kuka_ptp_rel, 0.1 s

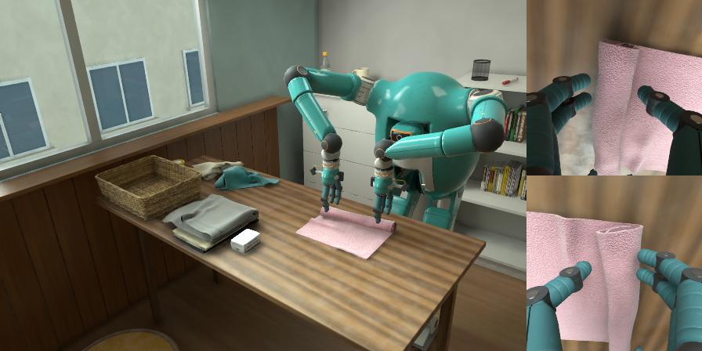R joints 123 53 -121 112 97 -50 -114, 440 -138 821, 1 -1 -100, -98 -18 -1, 50, tips 0 -34 146, 12 33 147, -12 33 147. L joints 104 44 -91 112 -95 72 101, 402 47 821, 0 0 -100, 98 18 0, 51, tips 0 35 146, 12 -33 147, -12 -33 146. Torso joints 435. Base. Camera 1603 653 1557, -66 -64 -40, -67 74 -6

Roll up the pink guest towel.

R: PTP_REL {A1 0.19, A2 -0.02, A3 -0.16, A4 0.23, A5 -0.01, A6 0.13, A7 0.19}
R: GRIP(49.9)
